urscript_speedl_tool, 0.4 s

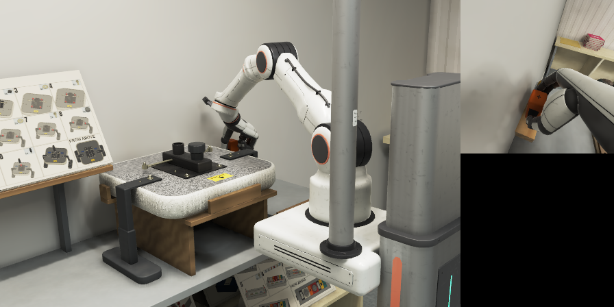R -11 570 2046, -27 92 30, 75 0 67, 53, tips 21 29 177, 33 103 178, 9 104 178, -14 57 94, -30 56 85. Base. Camera 748, -1 27 96, 100 3 0

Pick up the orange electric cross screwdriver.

speedl(in_tool([0.000, 0.000, 0.000, 0.00, 0.00, 0.00]), a=5)
rq_move(184)
set_thumb([0.000, 0.013, 0.000])
set_index([0.000, -0.016, 0.000])
set_middle([0.000, -0.018, 0.000])
set_ring([0.000, 0.000, 0.000])
set_little([0.000, 0.000, 0.000])
set_base([0.000, 0.000, 0.000])
